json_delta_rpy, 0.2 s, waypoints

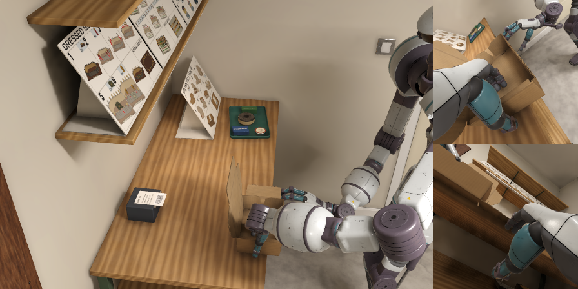R 487 -42 765, 93 -9 -34, 34 -2 94, 100, tips 22 -2 153, 30 118 155, 6 119 154. L 623 272 865, 14 1 -99, 9 100 2, 84, tips 21 -6 153, 29 -110 154, 5 -110 154. Base. Camera 699 1495 2149, 5 -82 -57, -100 -5 0

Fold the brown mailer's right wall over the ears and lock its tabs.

{"right": {"position": {"x": 0.7, "y": 0.1, "z": 0.5}, "thumb": {"thumb_x": -0.1, "thumb_y": -0.4, "thumb_z": -0.1}, "index": {"index_x": 0.0, "index_y": 0.3, "index_z": 0.0}, "middle": {"middle_x": 0.1, "middle_y": -0.5, "middle_z": 0.0}}, "left": {"position": {"x": 0.3, "y": 0.9, "z": -4.4}, "rotation": {"roll": 1.0, "pitch": -0.2, "yaw": 0.0}, "grip": 0.71, "thumb": {"thumb_x": 0.0, "thumb_y": -0.5, "thumb_z": 0.0}, "index": {"index_x": 0.4, "index_y": -1.2, "index_z": 0.2}, "middle": {"middle_x": 0.0, "middle_y": 0.2, "middle_z": 0.1}}, "base": {"forward": -0.1, "left": 0.1, "turn_left": 0.0}}
